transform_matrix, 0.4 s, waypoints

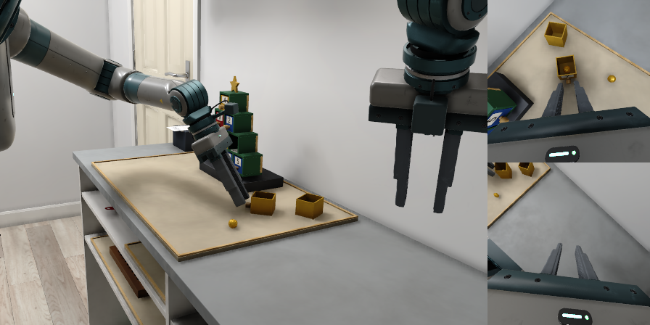R 562 -439 207, 31 22 -93, 58 -82 0, 34. L 594 67 36, 36 -34 -87, -69 -73 0, 28. Base. Camera 86 -796 395, 49 83 -26, 86 -50 3
right matrix: 0.758 0.575 0.307 0.562 0.533 -0.818 0.216 -0.439 0.375 0.000 -0.927 0.207; gripper: 0.034
left matrix: 0.629 -0.688 0.362 0.594 -0.597 -0.725 -0.342 0.067 0.498 -0.001 -0.867 0.036; gripper: 0.028
base: 0.000 0.000 0.000

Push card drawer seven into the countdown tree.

right matrix: 0.758 0.576 0.307 0.562 0.533 -0.818 0.217 -0.439 0.375 -0.001 -0.927 0.206
left matrix: 0.628 -0.689 0.362 0.601 -0.598 -0.725 -0.343 0.058 0.499 -0.001 -0.867 0.026
